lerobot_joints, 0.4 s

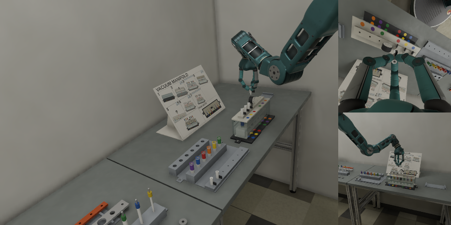R joints 7 30 84 -36 -93 -124, 552 -123 227, -1 0 -100, -31 95 0, 6, tips 0 -11 152, 9 5 152, -10 6 152. Torso joints 828. Base. Camera -323 682 674, 84 -36 -41, -45 -88 -15
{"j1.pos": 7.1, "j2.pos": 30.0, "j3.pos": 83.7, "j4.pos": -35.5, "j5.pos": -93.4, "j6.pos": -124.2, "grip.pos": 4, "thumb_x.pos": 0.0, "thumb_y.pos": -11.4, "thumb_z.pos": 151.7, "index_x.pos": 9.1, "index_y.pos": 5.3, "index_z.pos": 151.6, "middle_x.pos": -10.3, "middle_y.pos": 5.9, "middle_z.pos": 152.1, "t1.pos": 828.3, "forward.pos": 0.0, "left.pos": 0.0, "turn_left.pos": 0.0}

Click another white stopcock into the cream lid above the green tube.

{"j1.pos": 12.5, "j2.pos": 35.5, "j3.pos": 66.6, "j4.pos": -33.8, "j5.pos": -80.4, "j6.pos": -121.5, "grip.pos": 0, "thumb_x.pos": 0.0, "thumb_y.pos": 0.0, "thumb_z.pos": 145.6, "index_x.pos": -5.5, "index_y.pos": -3.0, "index_z.pos": 141.9, "middle_x.pos": 6.2, "middle_y.pos": -3.8, "middle_z.pos": 141.8, "t1.pos": 828.2, "forward.pos": 0.0, "left.pos": 0.0, "turn_left.pos": 0.0}
